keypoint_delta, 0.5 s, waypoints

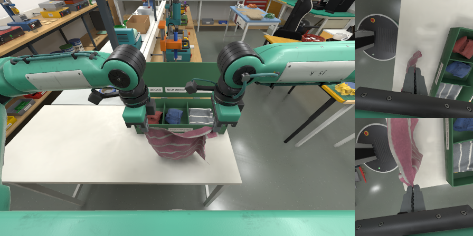R 124 344 262, 1 100 0, 2 0 100, 2. L -105 351 266, 1 100 1, 1 -1 100, 2. Base. Head 0 49. Camera 634, 0 75 66, 100 0 0

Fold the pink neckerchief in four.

R417460504496500497496500507 L418454502500500499500500509 B500501500
